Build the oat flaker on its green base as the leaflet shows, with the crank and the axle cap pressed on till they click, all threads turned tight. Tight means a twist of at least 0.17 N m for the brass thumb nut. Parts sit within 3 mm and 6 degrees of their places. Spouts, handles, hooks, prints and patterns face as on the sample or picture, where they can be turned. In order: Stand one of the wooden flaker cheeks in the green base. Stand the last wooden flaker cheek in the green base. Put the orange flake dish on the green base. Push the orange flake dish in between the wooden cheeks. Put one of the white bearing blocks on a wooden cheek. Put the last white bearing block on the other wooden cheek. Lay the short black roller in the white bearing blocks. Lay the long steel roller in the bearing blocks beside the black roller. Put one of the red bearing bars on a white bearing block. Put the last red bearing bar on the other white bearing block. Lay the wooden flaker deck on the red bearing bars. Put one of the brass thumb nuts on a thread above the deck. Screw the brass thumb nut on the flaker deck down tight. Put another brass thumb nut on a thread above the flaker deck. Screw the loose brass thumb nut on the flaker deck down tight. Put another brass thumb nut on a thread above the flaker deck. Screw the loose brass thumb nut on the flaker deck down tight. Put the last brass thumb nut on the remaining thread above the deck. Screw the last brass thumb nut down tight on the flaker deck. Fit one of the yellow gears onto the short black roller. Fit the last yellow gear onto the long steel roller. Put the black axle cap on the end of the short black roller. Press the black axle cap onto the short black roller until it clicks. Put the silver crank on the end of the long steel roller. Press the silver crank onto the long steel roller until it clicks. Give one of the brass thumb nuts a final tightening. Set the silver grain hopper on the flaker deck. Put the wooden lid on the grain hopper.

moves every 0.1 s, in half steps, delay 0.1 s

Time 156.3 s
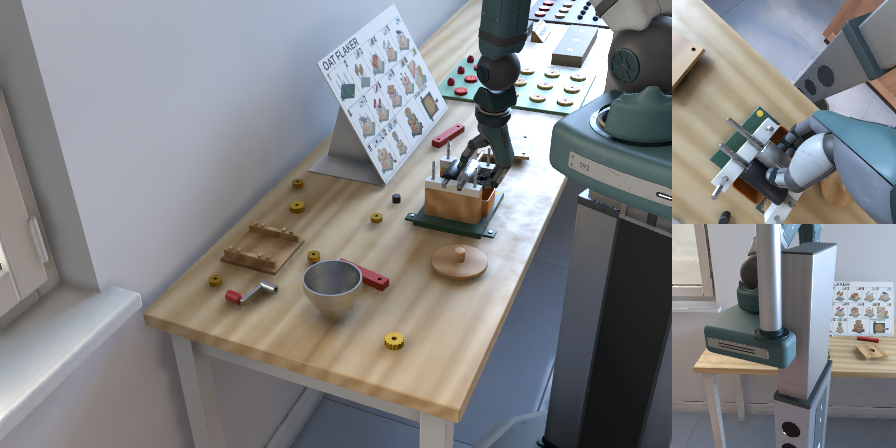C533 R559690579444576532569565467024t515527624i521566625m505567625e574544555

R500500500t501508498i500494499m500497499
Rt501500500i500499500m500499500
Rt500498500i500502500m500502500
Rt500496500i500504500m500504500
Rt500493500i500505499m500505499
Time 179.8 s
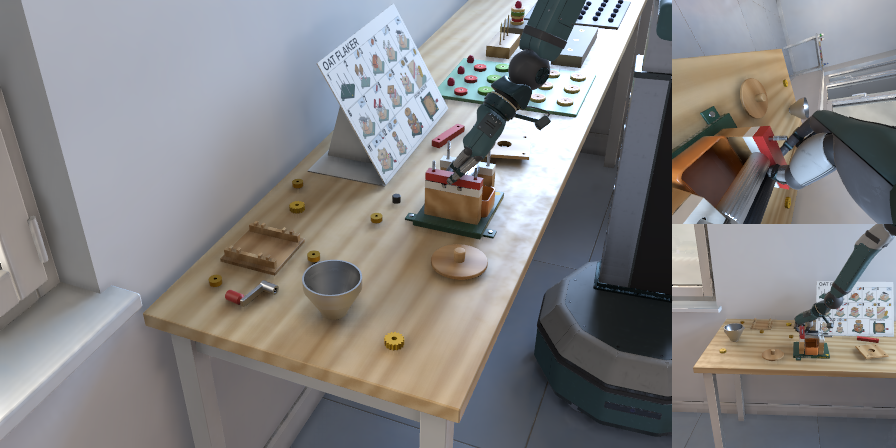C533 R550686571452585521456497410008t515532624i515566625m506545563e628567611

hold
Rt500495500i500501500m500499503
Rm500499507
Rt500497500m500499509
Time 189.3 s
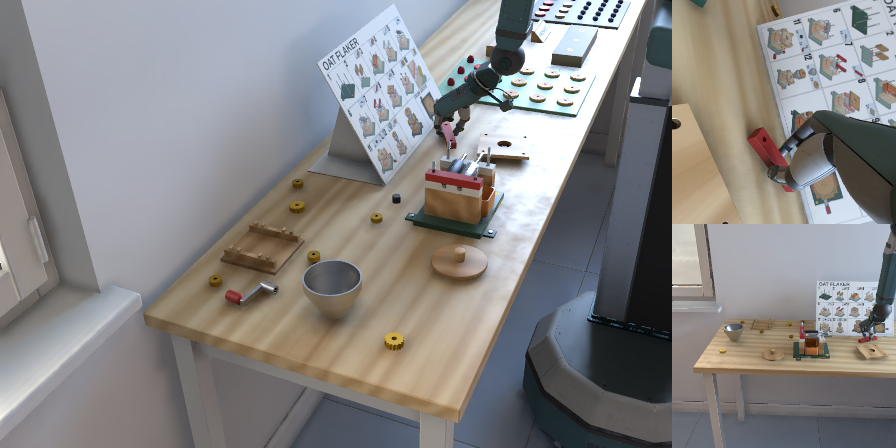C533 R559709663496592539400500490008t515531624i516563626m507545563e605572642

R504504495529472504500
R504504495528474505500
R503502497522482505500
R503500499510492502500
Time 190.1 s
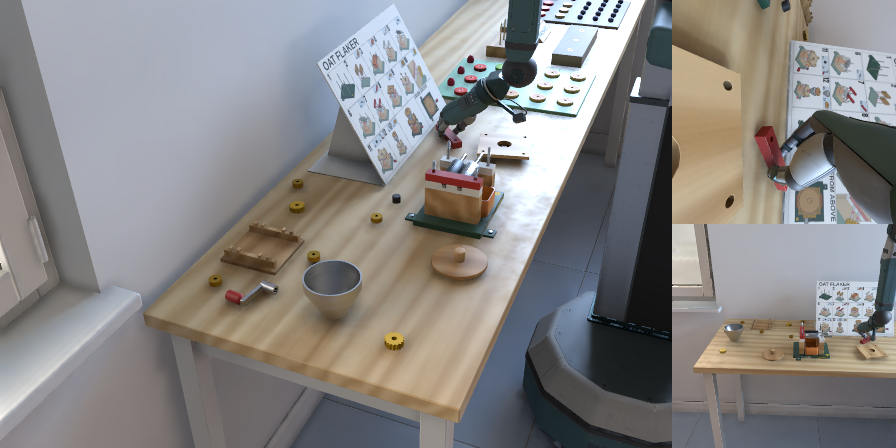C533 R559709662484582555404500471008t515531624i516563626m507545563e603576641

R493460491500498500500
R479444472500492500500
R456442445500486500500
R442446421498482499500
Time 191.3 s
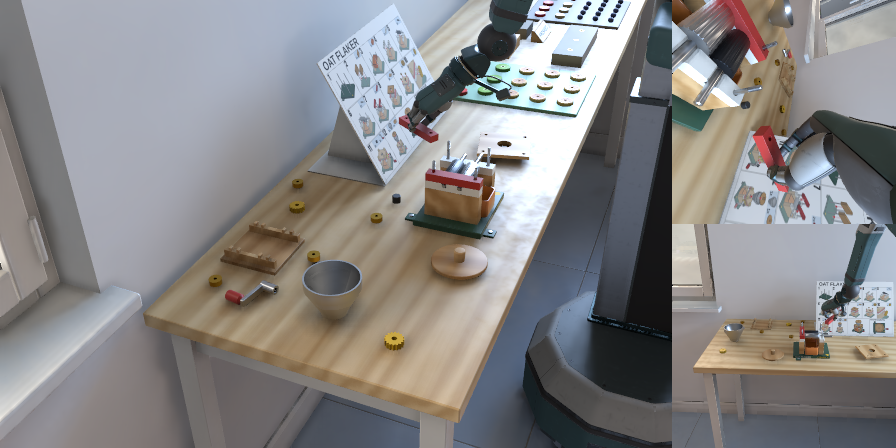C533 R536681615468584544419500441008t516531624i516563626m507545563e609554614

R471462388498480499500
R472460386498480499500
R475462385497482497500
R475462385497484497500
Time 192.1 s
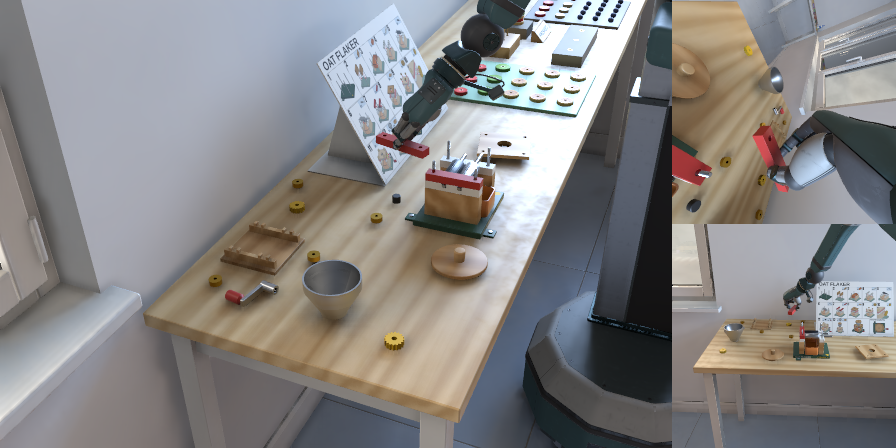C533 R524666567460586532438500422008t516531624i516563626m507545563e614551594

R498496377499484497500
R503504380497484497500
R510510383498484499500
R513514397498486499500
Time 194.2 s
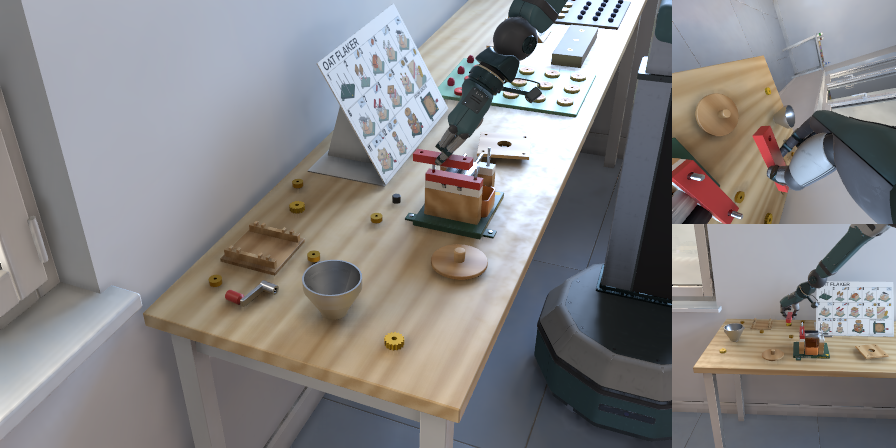C533 R546668563457588521456500410008t516531624i516563626m507545563e636561617

B437500503
B442500504
B449500504
B456500503
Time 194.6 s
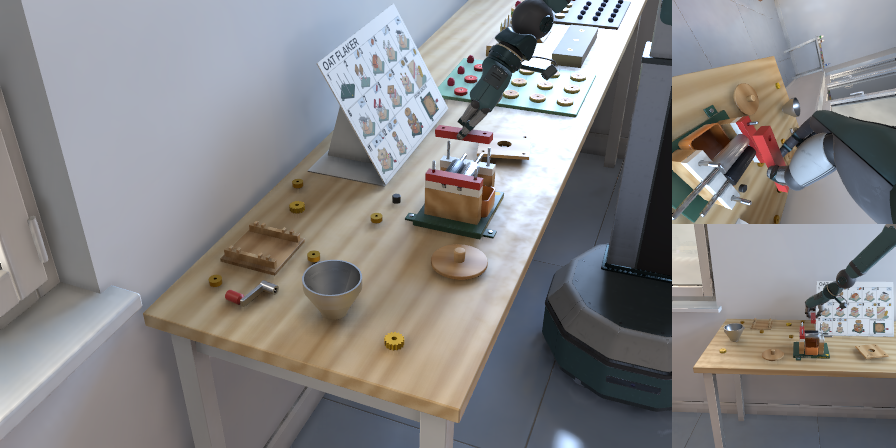C533 R556668584457588521457500410008t516531624i516563626m507545563e644561634

B466500503
B477500502
B488500501
hold
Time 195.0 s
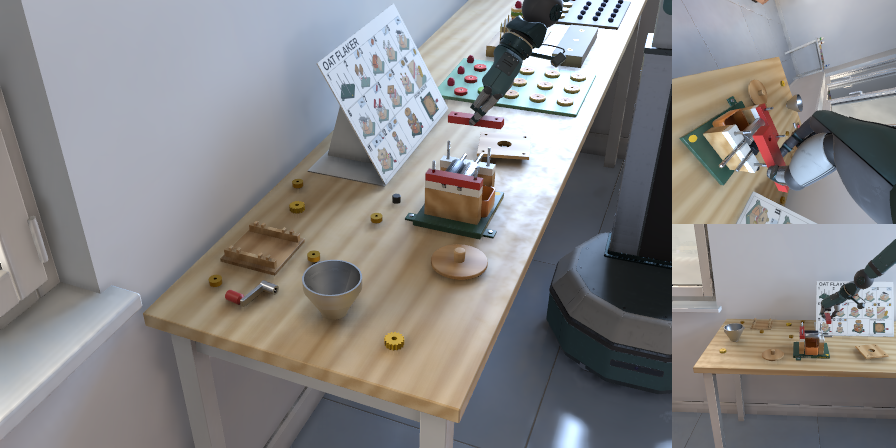C533 R563667597457588520457500410008t516531624i516563626m507545563e651561648

hold
hold
hold
hold
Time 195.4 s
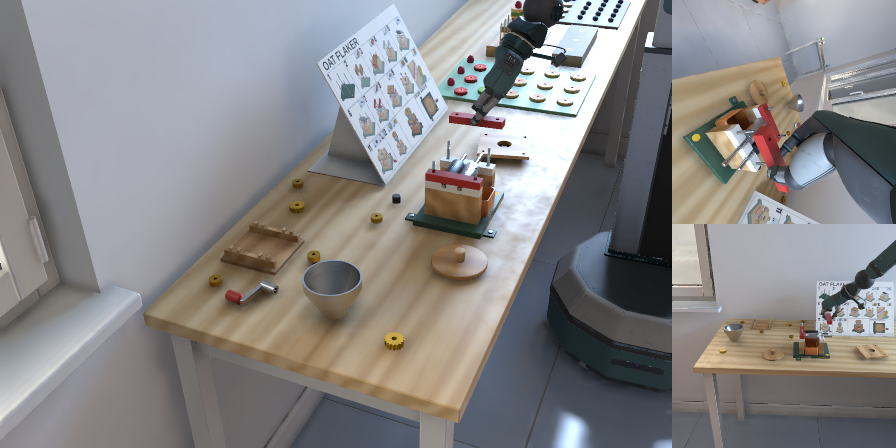C533 R564668597457588521458500409008t516531624i516563626m507545563e651561649

hold
R497502497
R488508482501498503500
R481516468500494506500
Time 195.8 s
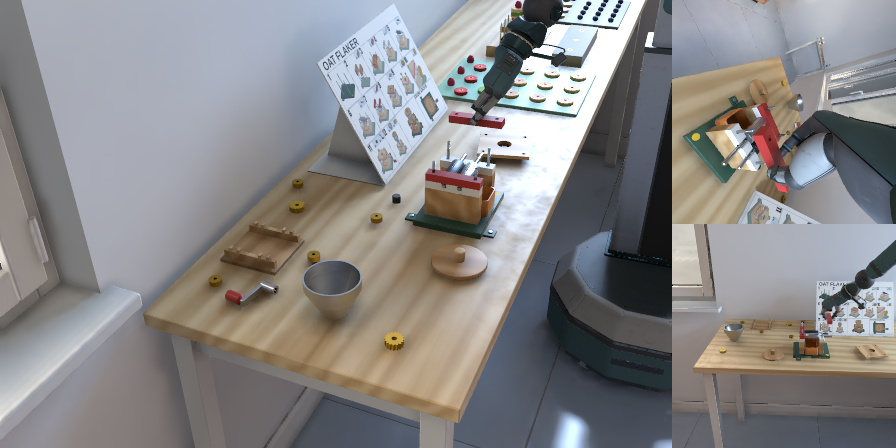C533 R563668597457588521457500410008t516531624i516563626m507545563e651561649

R480526470500494506500
R487530479
R495518491499498502500
R499506497
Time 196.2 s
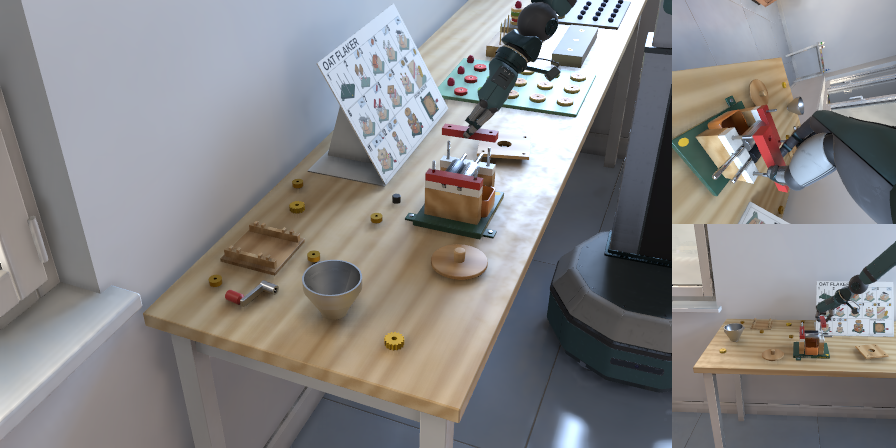C533 R559673591453586519460499408008t516531624i516563626m507545563e648568646

hold
hold
hold
hold
R500508500
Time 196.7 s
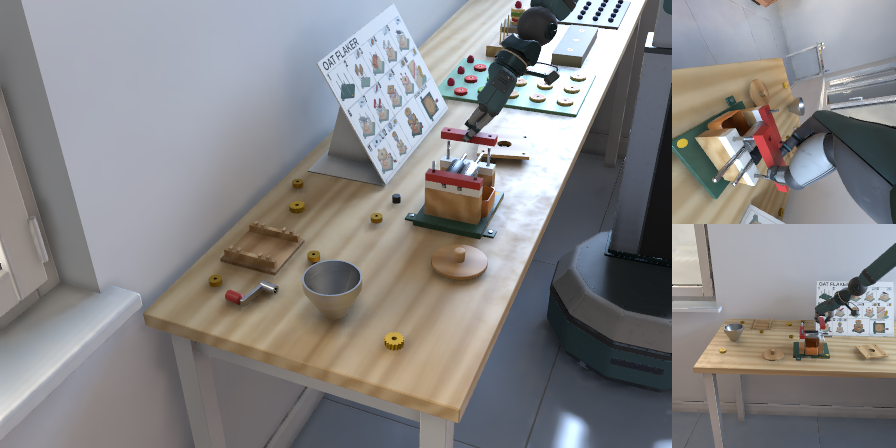C533 R559674591453586519461499408008t516531624i516563626m507545563e648569645

R500518500498502499500
R500520500
R500518500500500500500
R500514500
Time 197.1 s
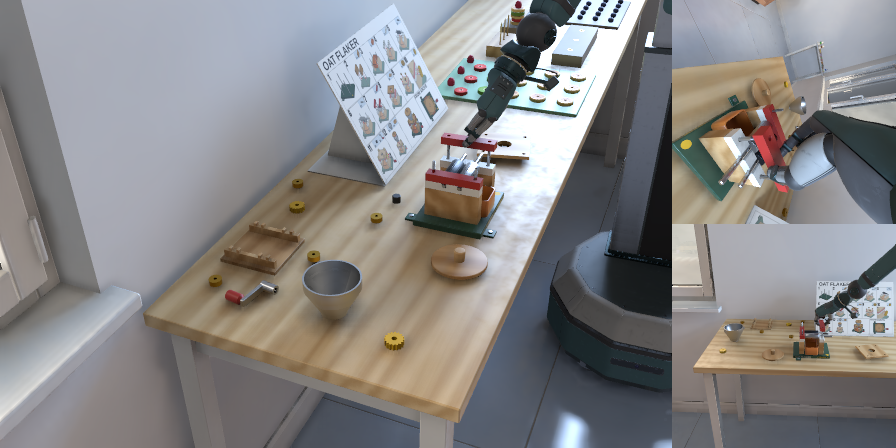C533 R559677591453586519460498408008t516531624i516563626m507545563e647571645

R500514500
R500514500
R500514500
R501508503
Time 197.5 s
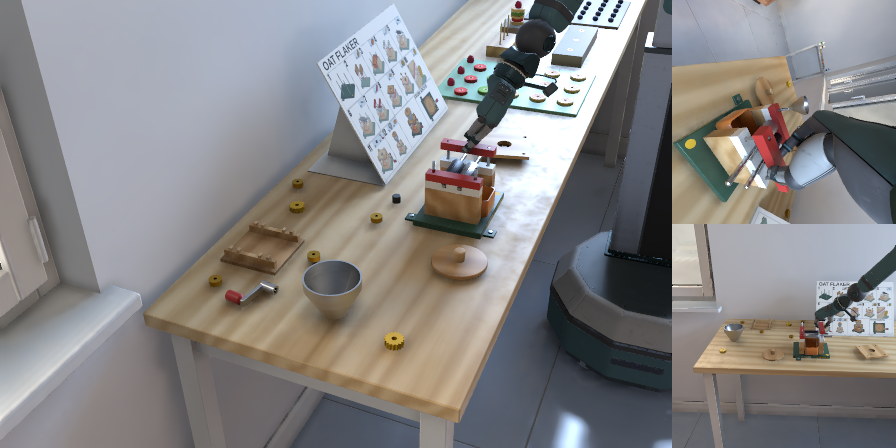C533 R559680591453586519460498408008t516531624i516563626m507545563e647573644

R503502503
R499500502
R494500498
R500498496
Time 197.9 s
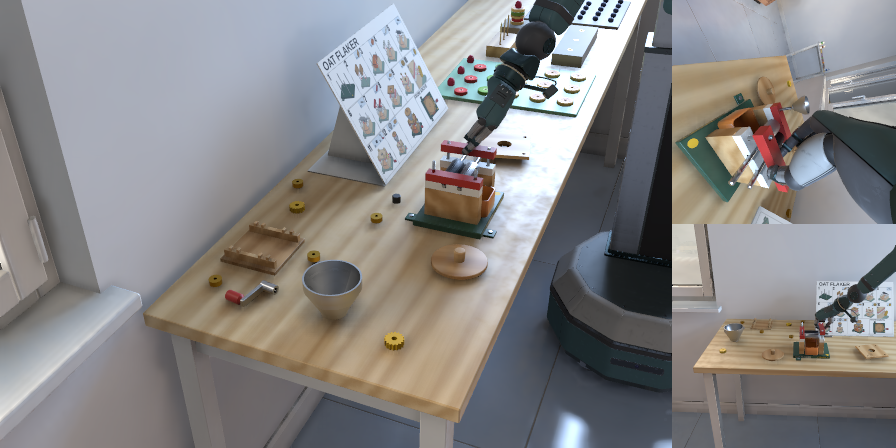C533 R559681591453586519460498408008t516531624i516563626m507545563e646574644

R504498495
R503500499
R499502502
hold
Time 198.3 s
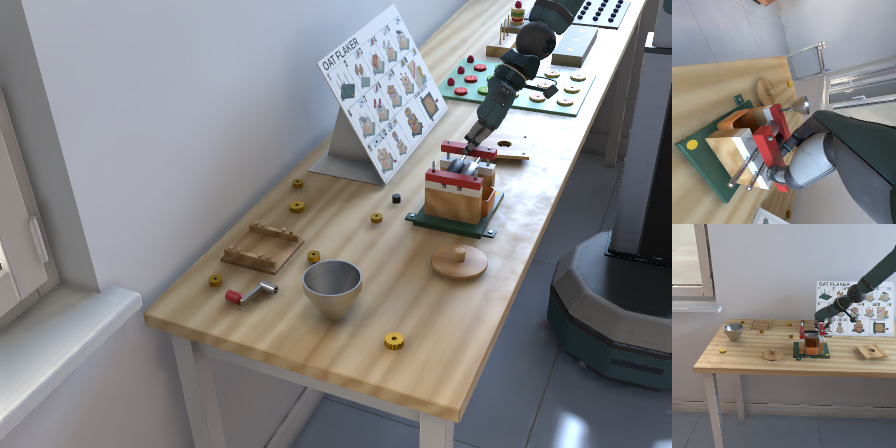C533 R559681591453586519460498408008t516531624i516562626m507545563e646574644

hold
R500500500
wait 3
R500512500501500498500
R500522500t500511497i502488496
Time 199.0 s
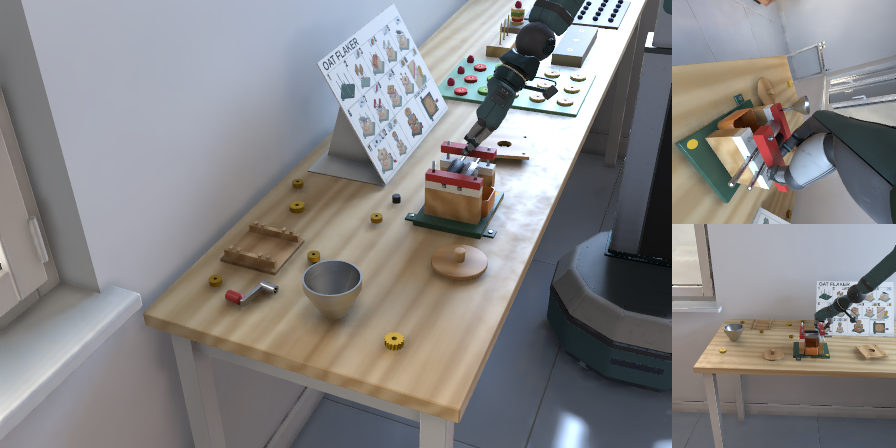C533 R559681591453586519460498408008t516531624i516562626m507545563e646575644

R500522500
R500514500
hold
R500502500
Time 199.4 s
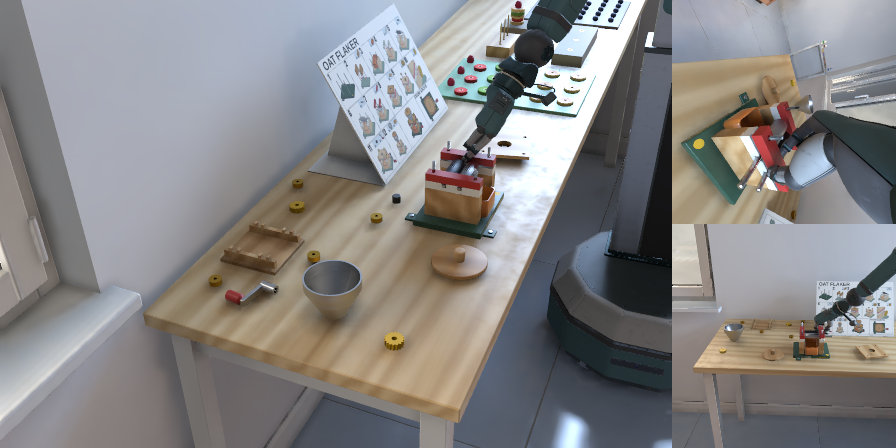C533 R559685591454587519460499408008t516531624i516562626m507545563e645578644

hold
hold
hold
hold
hold
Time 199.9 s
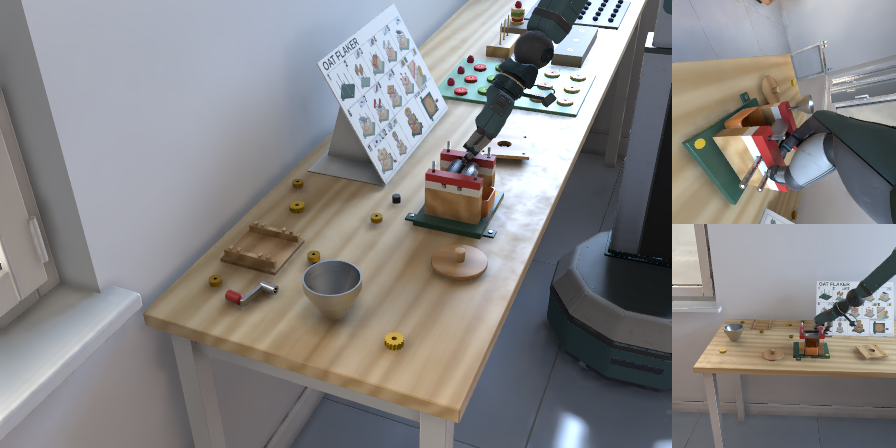C533 R559686591454587519460499408008t516531624i516562626m507545563e645578644

R501500498
hold
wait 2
Rt500505499i501494498
Rt500499500i500499500
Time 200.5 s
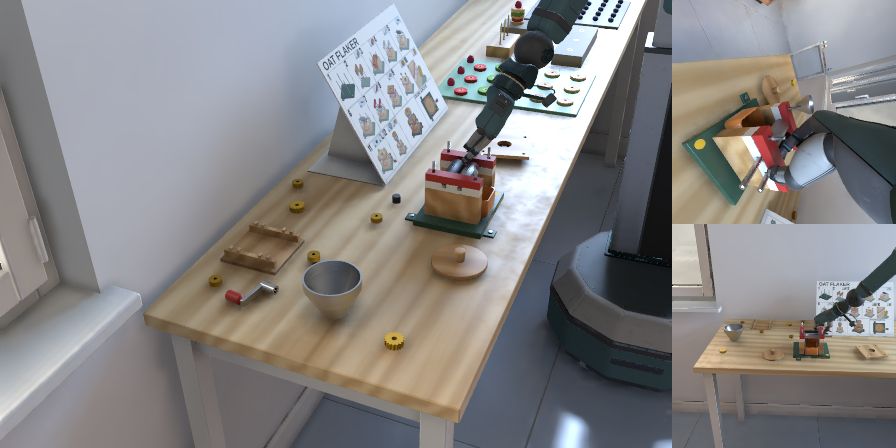C533 R559686591454587519460499408008t516530624i516562626m507545563e645578644

Rt500498500i500502500
Rt500496500i500504500
Rt500495500i500507500m500500502
Rt499496500i499505500m500499507
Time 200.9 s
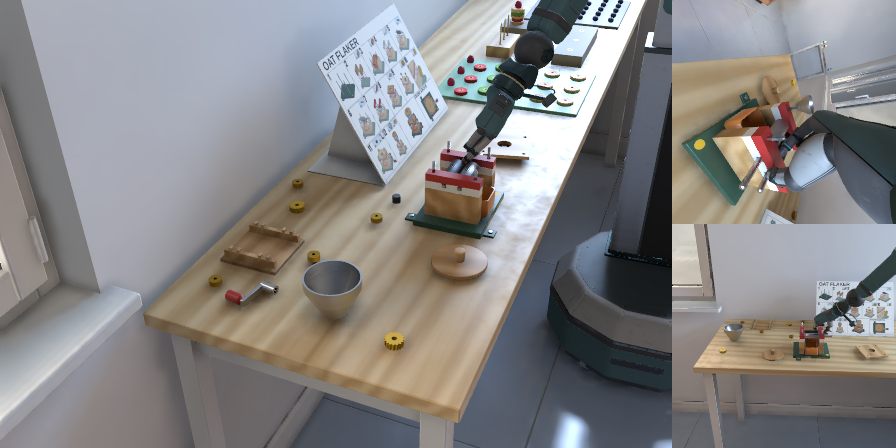C533 R559686590454587519460499408013t516527625i516565626m507545563e645578643

Rt499498500m500498508
Rm500499507
Rm500500502
Rm499500502
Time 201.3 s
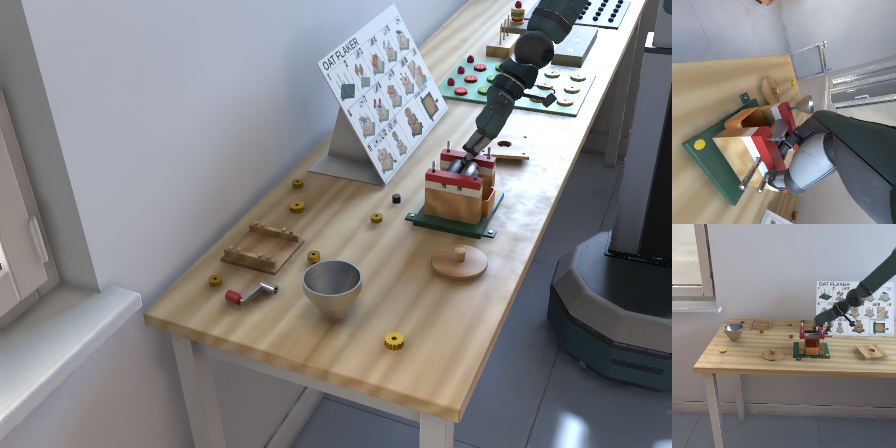C533 R559686590454587519460499408018t515524625i515570626m507543572e645578643

Rm499500502
hold
Rm500500502
R502486505498504499500t500489500i500510500
R507464514493508495500
R515454530487518490500
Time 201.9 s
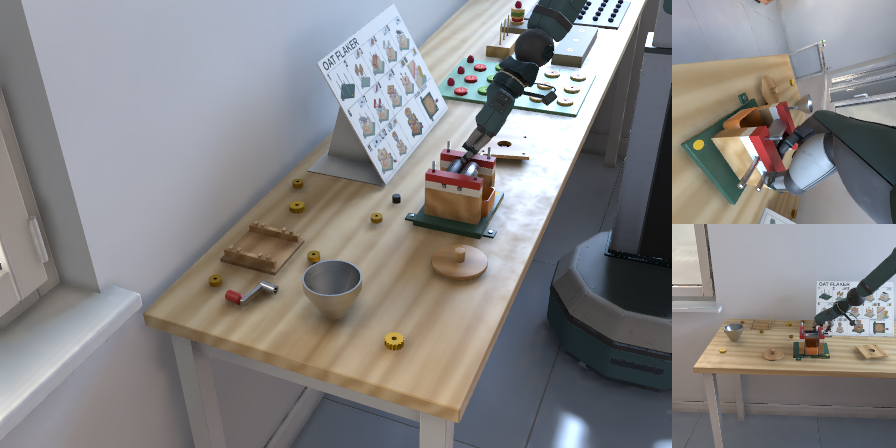C533 R560684591455587519459498409025t515519625i515575626m506543574e646577644

R524460547480530485500t500497500
R530478558475536483500i500501500
R533496562473538482500
R534510562473538482500
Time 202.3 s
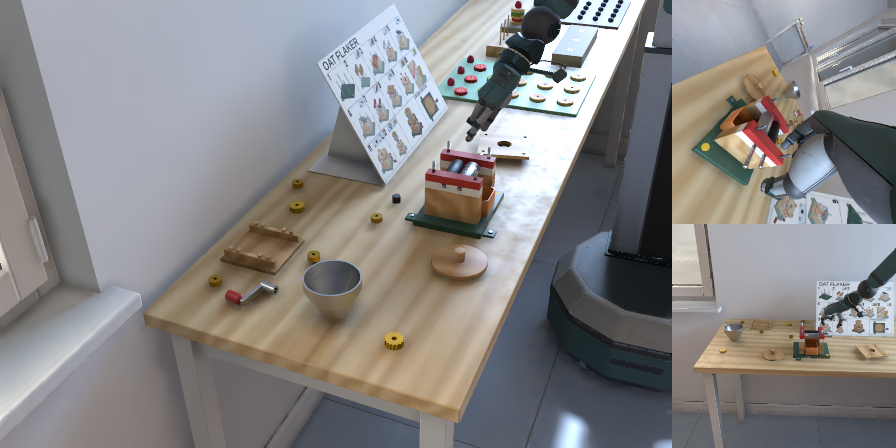C533 R566677601468594513439490421033t515513625i515580626m506543574e648565649

R535518560473538482500
R535526560473538482500
R536528559472538484500
R538532559472540484500
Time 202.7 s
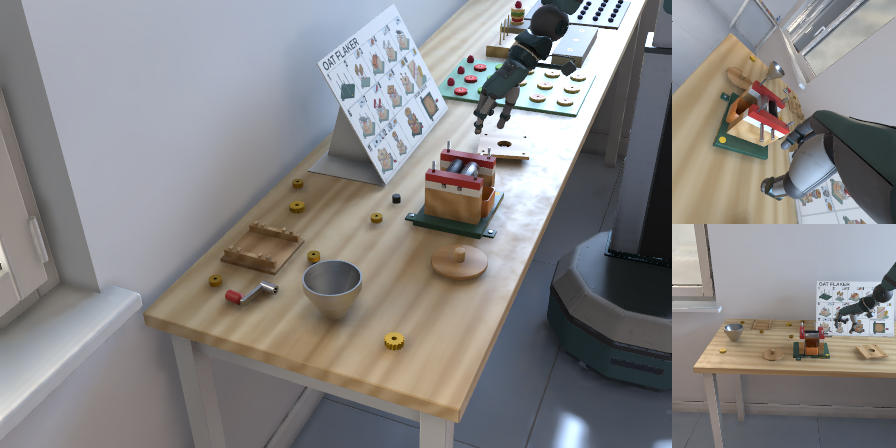C533 R574682613482598500418485445033t515513625i515580626m506543574e648560654

R538534559472540484500
R538534559474538485500
R538534559473538486500
R540534558473540486500
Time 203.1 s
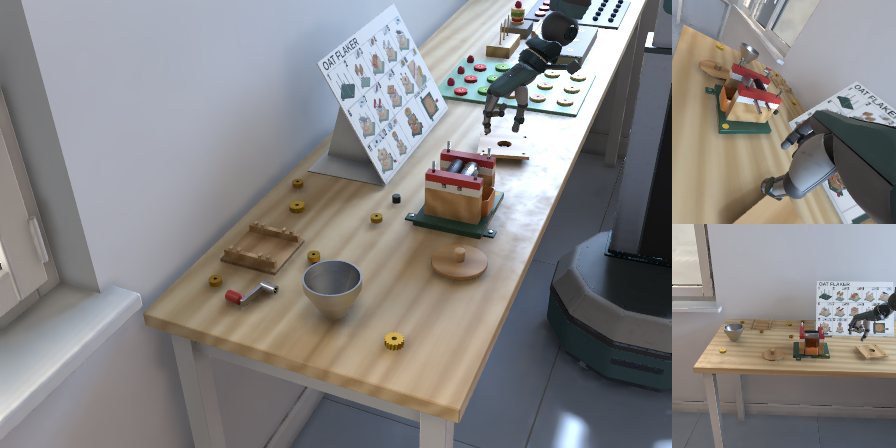C533 R583689625491598483404486475033t515513625i515580626m506543574e646560658

R541534557471540486500
R541534557472540488500
R542534555472538488500
R537530546476534490500
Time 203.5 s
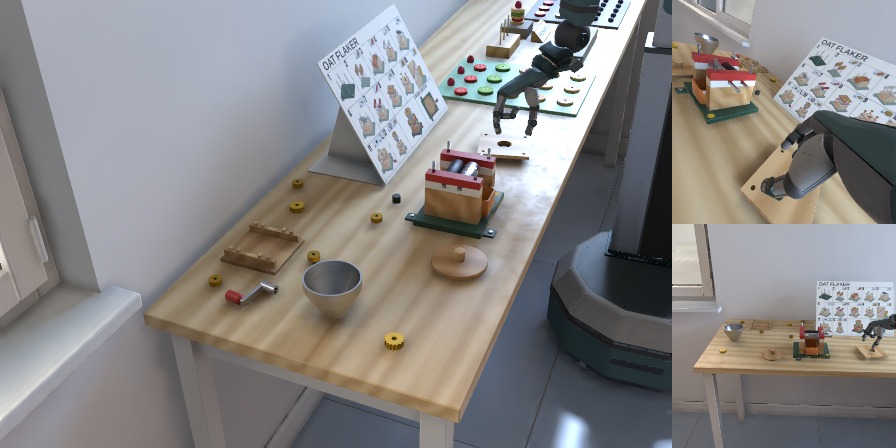C533 R592696636492593465400494507033t515513625i515580626m506543574e643563662

R527522533483524493500
R517514520491514496500
R507506509496506498500
hold
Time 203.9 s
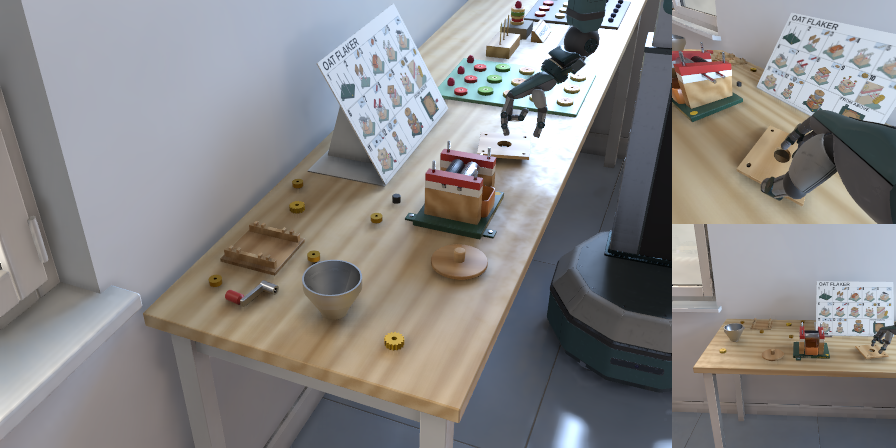C533 R598700642490589456403500523033t515513625i515580626m506543574e640567664

hold
hold
R501520498
R503540499
R503544499
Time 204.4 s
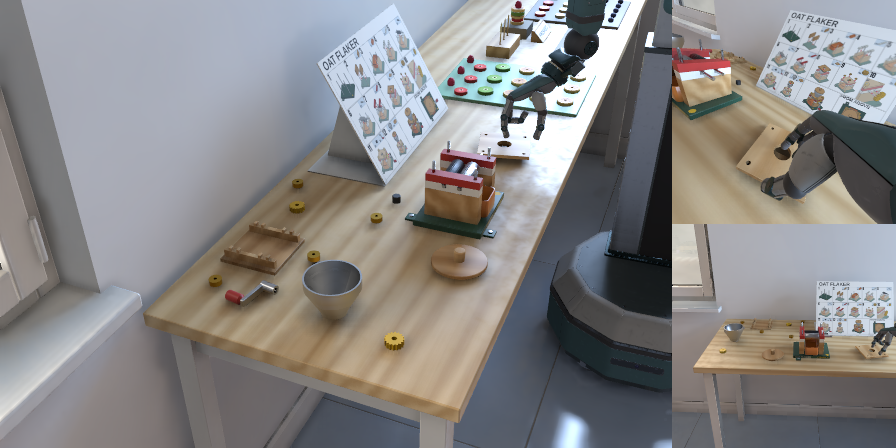C533 R598703642490589456403500523033t515513625i515580626m506543574e639568664

R500532500
R500516500
hold
hold
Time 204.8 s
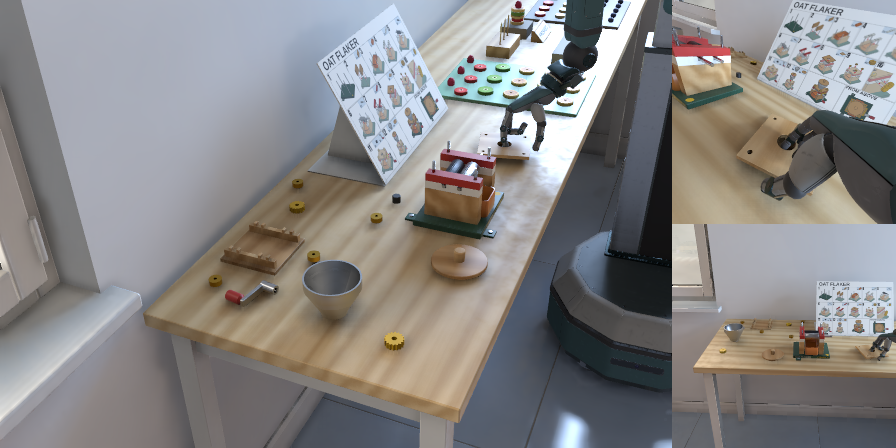C533 R598708642490589456403500523033t515513625i515580626m506543574e637575663

hold
Rt500506500i500495500
hold
Ri500495500
Rt500505500i500494500
Rt500505500i500494500
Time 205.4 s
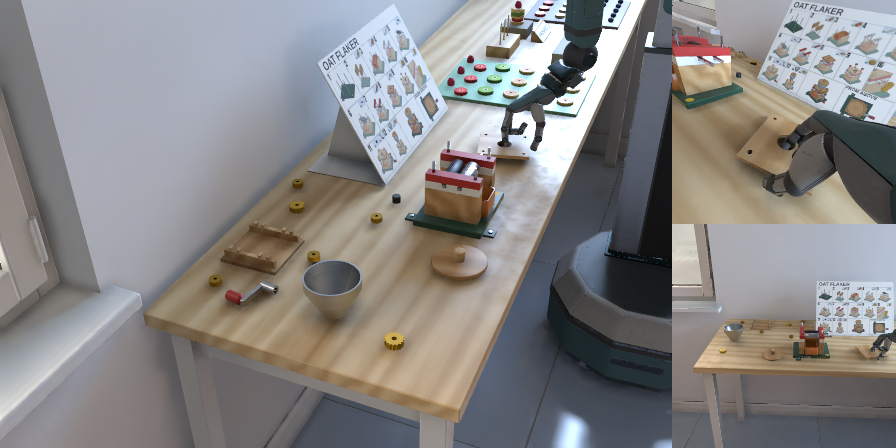C533 R598708642490589456403500523026t515518625i515575626m506543574e637575663

Rt500500499i500497500
Rt500504499i500494499m500500499
Rt500510498i501490498m500500497
Rt501514498i502486497
Rm500500497
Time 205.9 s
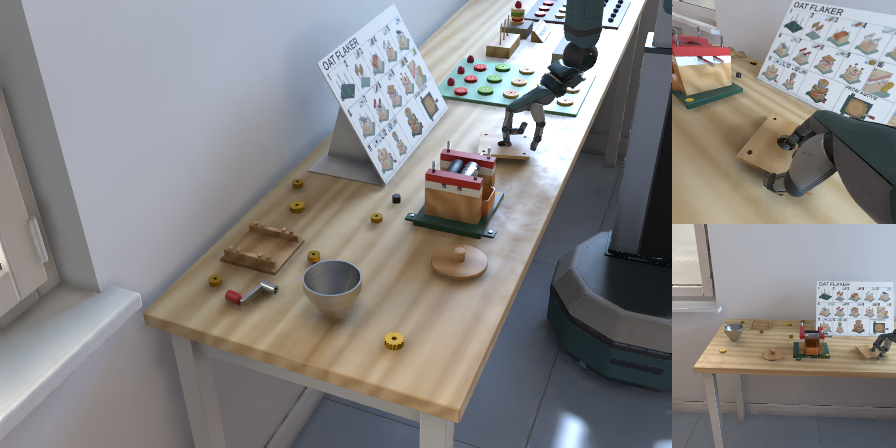C533 R598708642490589456403500523023t515520624i515572626m506543572e637575663

Rt501515497i501486497m500500497
Rt501514497m500500497
Rm500500497
hold
Rm500500497
R500500500507494499500
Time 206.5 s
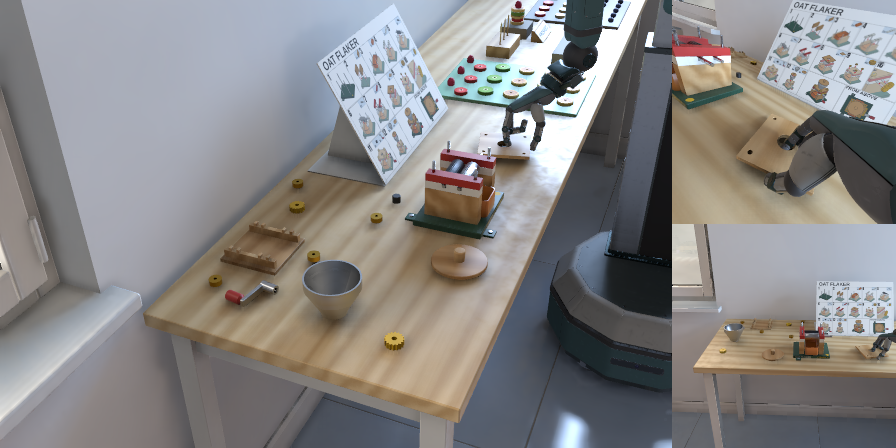C533 R598708642490589456403500523022t515521624i515572626m506543567e637575663

R499500502517484496500m500500497
R498498504525476498500
R498498506527472498500
R498498506527470498500m500501498
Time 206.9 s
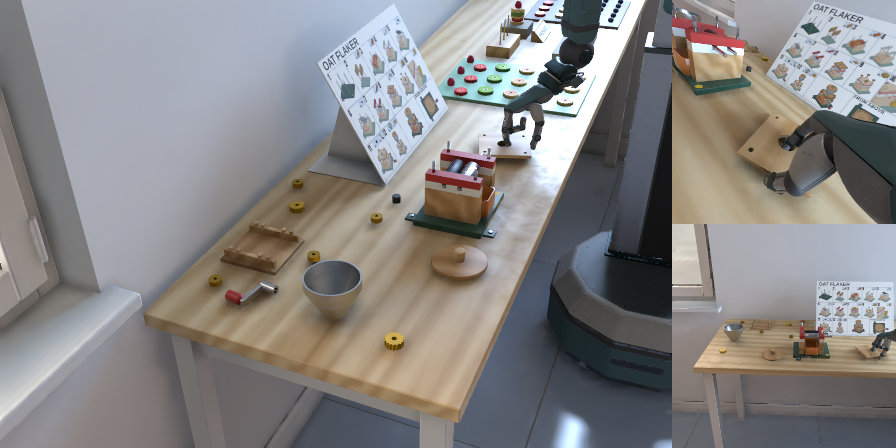C533 R598708643496594467400499510022t515521624i515572626m506543564e638573664

R500498504529468499500
R500498504528468501500
R498498506525468502500
R498500506524468504500
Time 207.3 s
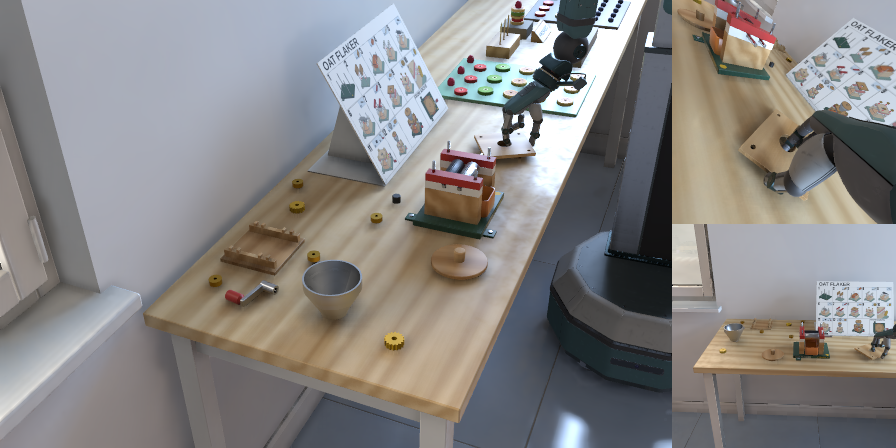C533 R598708645501599487401500486022t516521624i515572626m506544563e639570664

R498500506524468506500
R498500506523466508500
R498500506522466509500
R498500506521468511500
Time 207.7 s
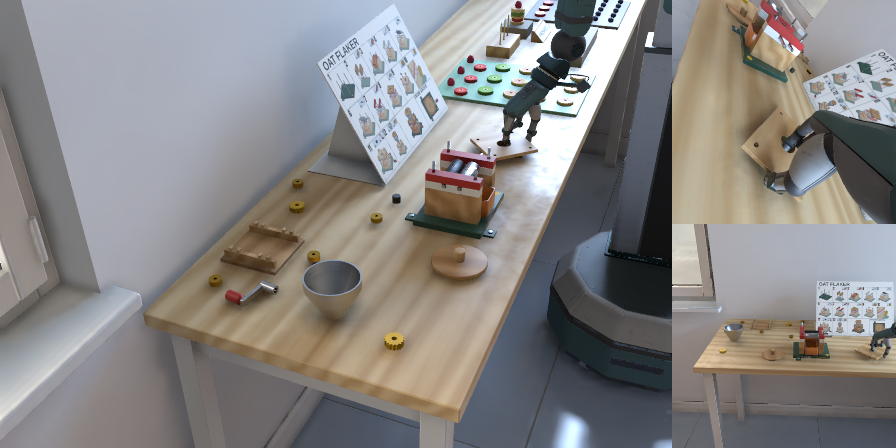C533 R597708647498600505407500462022t516521624i515572626m506544563e639569664

R500500506521468511500
R500500506522468514500
R498500506522468516500
R498502504521468517500
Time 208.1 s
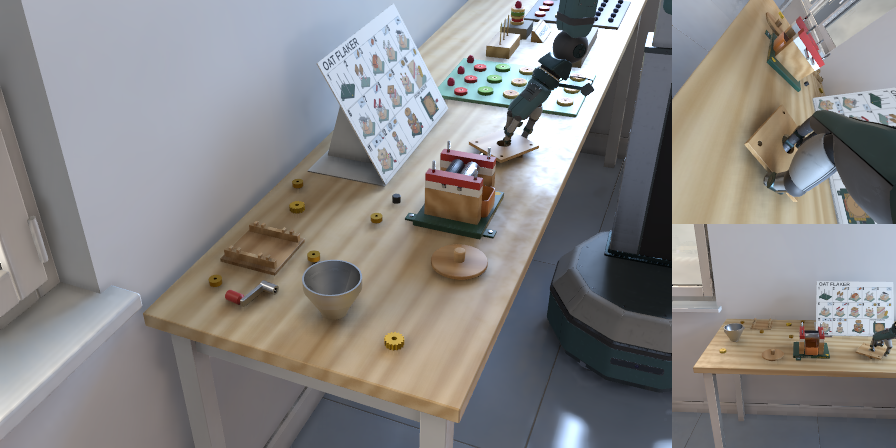C533 R596708649485597519419499441022t515521624i515572626m506544563e639569663

R498502504520470519500
R498502506520472519500
R498502506521472522500
R500502504518474523500
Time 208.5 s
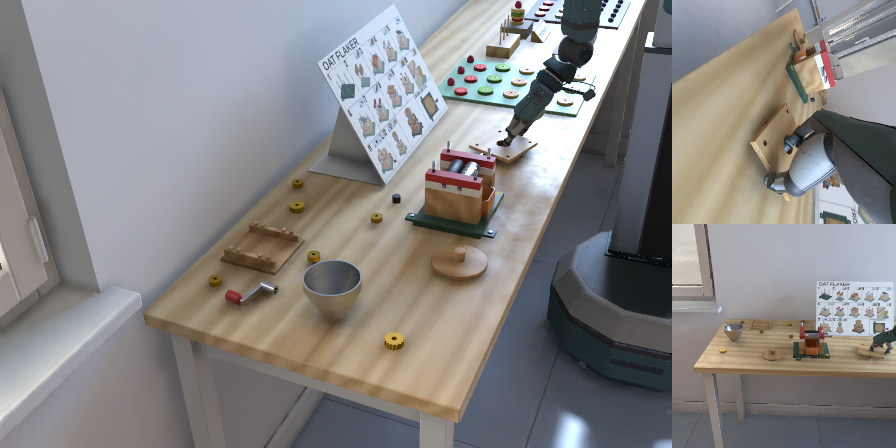C533 R595708650466590528435500424022t515521624i515572626m506544563e639571662

R500504504517478522500t499514498m500501500
R499502502512484518500
R499500502
hold
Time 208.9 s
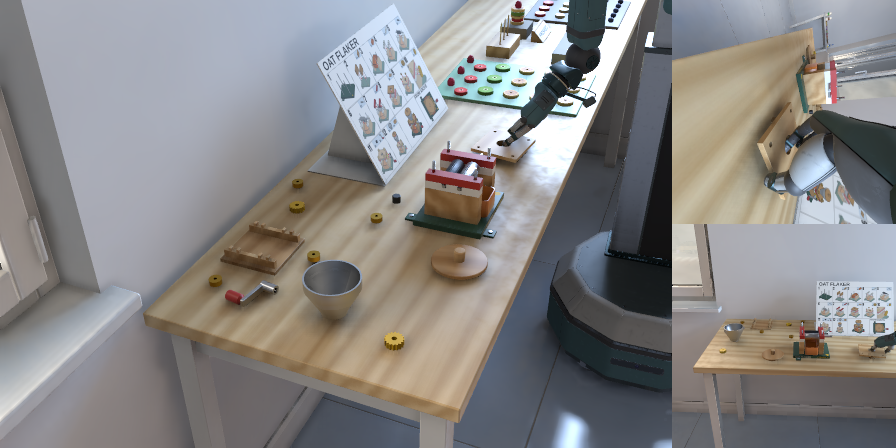C533 R594708650450581532446500416023t514521625i515572626m506545563e637575661

R500500500500500500500
R500500500
R500488500
R500466500
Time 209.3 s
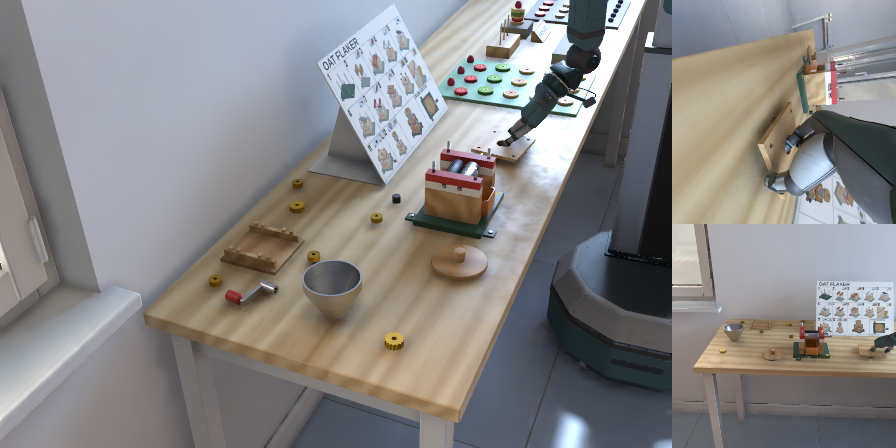C533 R594708651450580532446500416023t514521625i515572626m506545563e637576661

R493444491
R477430473499498497500
R463426454497496497500
R454430439497496497500t502514497
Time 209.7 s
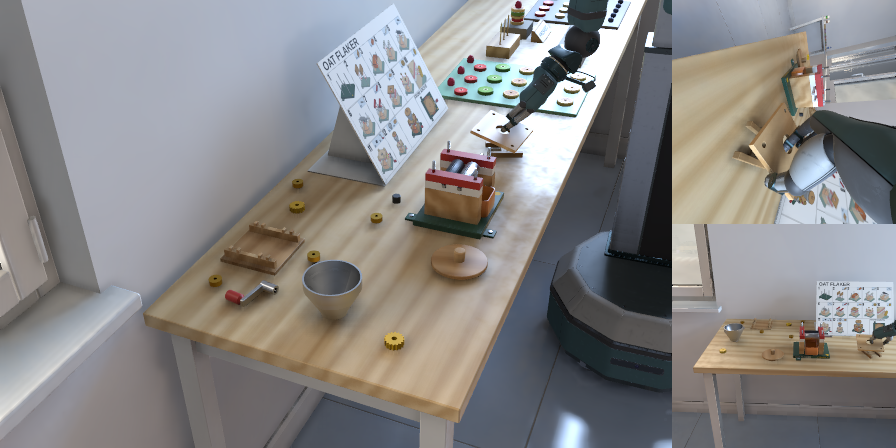C533 R591696647450581530447500415023t513521625i515572626m506545563e642566662

R450436429496494494500
R449440420496494494500
R451444416496494494500
R452448414496494494500
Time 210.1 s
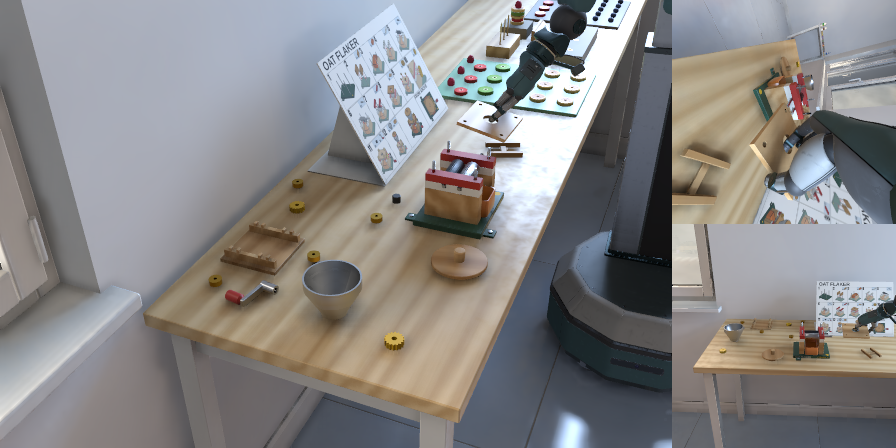C533 R580682631452584527451500413023t514521625i515572626m506545563e649556659

R452452413496496494500
R451454410495496496500
R453460406495496496500
R454468404496496494500
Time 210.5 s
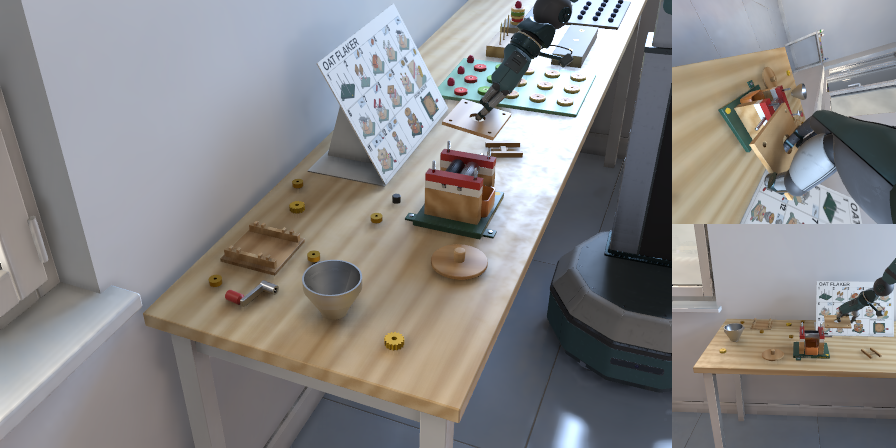C533 R569672613455586523454499411023t514521625i515572626m506545563e651556655

R458484404496496494500
R462506404497496497500
R472524423497496497500
R485534453
